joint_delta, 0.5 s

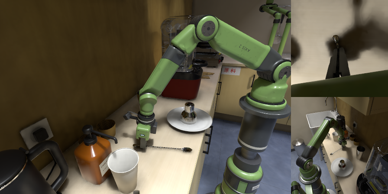R joints -36 57 88 -14 32 16, 412 283 -4, 13 4 -99, 28 -96 0, 3. Camera 158 698 462, 43 -79 -43, -89 -46 -6

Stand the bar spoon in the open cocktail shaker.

R530343649445343549497
